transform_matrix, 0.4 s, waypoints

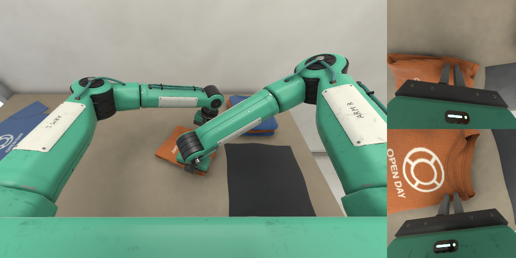R 392 -5 819, 14 -5 -99, -37 -93 0, 11. L 544 -55 821, -14 7 -99, -40 -92 0, 11. Base. Head 0 52. Camera 130 0 1408, 61 0 -79, 0 -100 0
right matrix: 0.919 -0.367 0.144 0.392 -0.363 -0.930 -0.054 -0.005 0.154 -0.003 -0.988 0.819; gripper: 0.011
left matrix: 0.905 -0.400 -0.144 0.544 -0.394 -0.917 0.068 -0.055 -0.160 -0.005 -0.987 0.821; gripper: 0.011
base: 0.000 0.000 0.000
head: -0.001 0.907

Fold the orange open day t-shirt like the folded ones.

right matrix: 0.907 -0.401 0.128 0.385 -0.397 -0.916 -0.058 -0.003 0.141 0.002 -0.990 0.816
left matrix: 0.910 -0.393 -0.133 0.548 -0.388 -0.920 0.060 -0.056 -0.146 -0.003 -0.989 0.819
head: 0.002 0.906
